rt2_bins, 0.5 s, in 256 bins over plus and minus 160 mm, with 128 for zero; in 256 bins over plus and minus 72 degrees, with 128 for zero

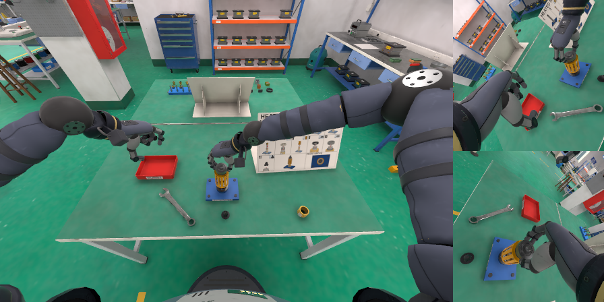R 497 20 180, 0 0 -100, 32 95 0, 40, tips 14 19 124, 24 74 125, 6 74 125, -10 43 56, -22 42 51. L 466 239 308, 0 0 -100, -87 49 0, 38, tips 15 -10 114, 15 -83 115, 7 -44 74, -10 -40 66, -21 -39 60. Base. Head 0 48. Camera 128 1 684, 67 0 -74, 0 -100 0

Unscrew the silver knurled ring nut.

0 129 128 128 128 128 193 189 128 128 128 128 128 128 128 128 128 128 128 128 128 128 128 128 128 128 128 128 128 153 128 128 128 128 128 128 128 128 128 128 128 128 128 128 128 128 128 128 128 128
